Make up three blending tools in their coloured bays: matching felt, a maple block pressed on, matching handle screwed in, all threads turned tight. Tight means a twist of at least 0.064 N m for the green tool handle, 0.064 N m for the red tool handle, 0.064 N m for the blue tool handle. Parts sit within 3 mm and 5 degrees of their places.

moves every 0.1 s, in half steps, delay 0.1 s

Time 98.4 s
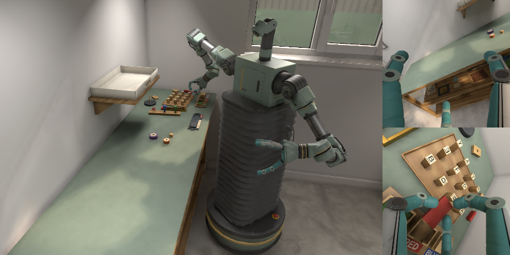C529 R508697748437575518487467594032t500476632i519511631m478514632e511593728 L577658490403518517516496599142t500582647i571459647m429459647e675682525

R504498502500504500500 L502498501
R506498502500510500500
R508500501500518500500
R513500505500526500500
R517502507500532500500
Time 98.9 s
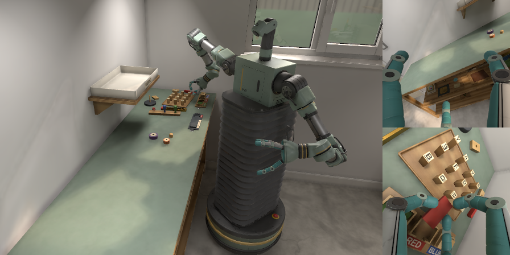C529 R509697749438575523494467594032t500476632i519511631m478514632e512592728 L577658490403518517516496599142t500582647i571459647m429459647e675682525

R518502509500538500500
R519502508500540500500
R519502508500542500500
R520502508500542500500
R520502510500542500500
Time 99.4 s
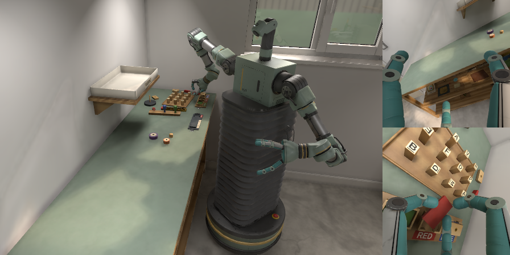C529 R513698751448575540523467592032t500476632i519511631m478514632e512592729 L577658490403518517516496599142t500582647i571459647m429459647e675682525

R520502510500542500500
R520504510502542501500
R518504509502542501500
R518504509500542500500
R518504509500542500500
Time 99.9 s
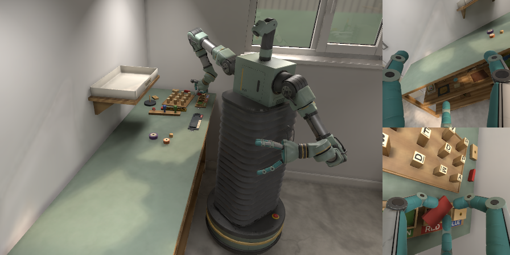C529 R518699754464575556552466579032t500476632i519511631m478514632e513591729 L577658490403518517516496599142t500582647i571459647m429459647e675682525

R518504509500542500500
R518504509500542500500
R517504511500542500500
R517506511500542500500
R517506511500542500500
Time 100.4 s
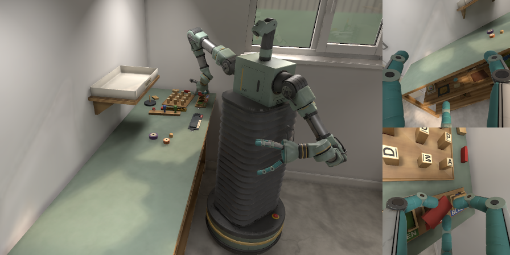C529 R522700756484575564575466557032t500476632i519511631m478514632e512590728 L577658490403518517516496599142t500582647i571459647m429459647e675682525

R517508511500542500500
R518510509500540500500
R516512509500538500500
R514512508500532500500
R510510506500524500500
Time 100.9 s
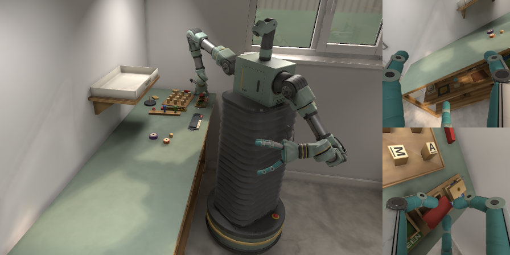C529 R527703759505575566589466531032t500476632i519511631m478514632e511591727 L577658490403518517516496599142t500582647i571459647m429459647e675682525

R507508505500516500500
R506504502
hold
hold
R502498501
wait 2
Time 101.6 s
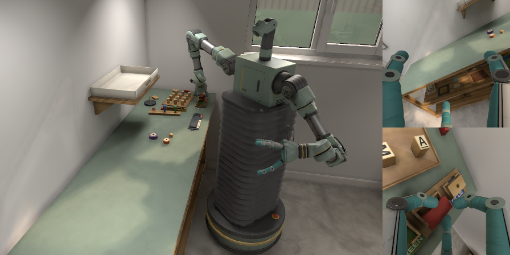C529 R528705760512575566591466523032t500476632i519511631m478514632e510592727 L577658490403518517516496599142t500582647i571459647m429459647e675682525

R502502501
R500506500498502499500
R500512500
R500516500e506516511
R500520500e507520514
R500520500e503520510
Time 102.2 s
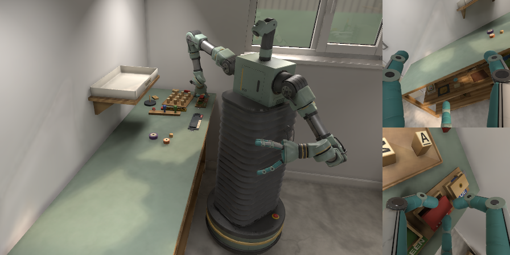C529 R528707759513575565591466522032t500476632i519511631m478514632e510594728 L577658490403518517516496599142t500582647i571459647m429459647e675682525

R502520501
R502518501
R502514501
R502510501
R502504501
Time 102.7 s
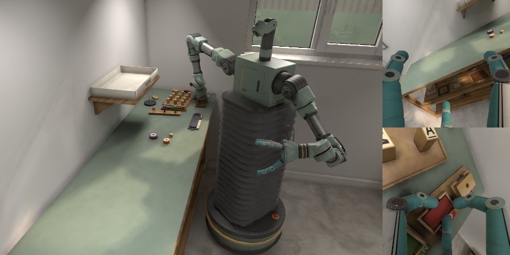C529 R528712760513575565591466522032t500476632i519511631m478514632e511599730 L577658490403518517516496599142t500582647i571459647m429459647e675683525

hold
hold
Rm501497499
Rt500501500m500499500
R502496501t500499500i501500500m499500500
Rt500498500i502501500m498501500
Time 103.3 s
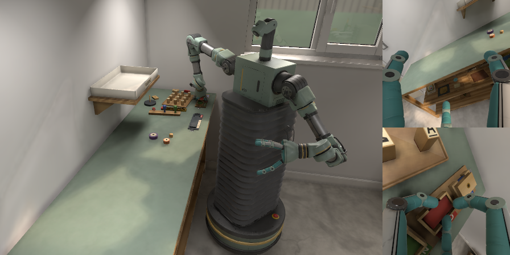C529 R527712760513575565591466522032t500476633i519511631m478514632e511599730 L577658490403518517516496599142t500582647i571459647m429459647e675683525

Rt500496500i503502500m497502500
Rt500495500i504503500m496503500
Rt500495500i505503501m497501500
Ri504503501
Ri503502501
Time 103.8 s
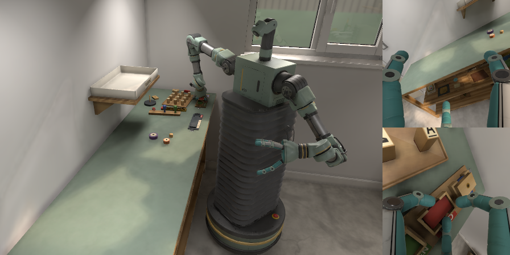C529 R527712760513575565591466522043t500470633i524514631m474516633e511599730 L577658490403518517516496599142t500582647i571459647m429459647e675683525

R502492501i502501501
R500484500
R500468500499500502500
R496456500498502504500i501501500m499500500
R485446500499504508500
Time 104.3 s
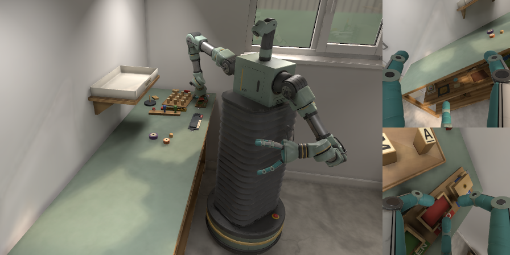C529 R527709760512575565591466522045t500469633i526515632m474516633e511597729 L577658490403518517516496599142t500582647i571459647m429459647e675683525

R471442503498508514500
R451446504497514523500
R437456507497518529500
R424468506495522533500
R418476505495522535500e518472499
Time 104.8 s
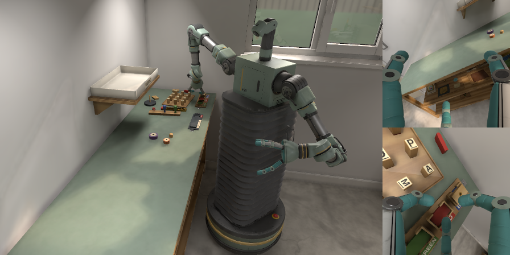C529 R517698760506578563597481514047t500469633i527516632m473516633e512583725 L577658490403518517516496599142t500582647i571459647m429459647e675683525

R415482507493524534500
R415486507492524536500
R415490508490524535500
R415492507488524534500
R413494508489526532500
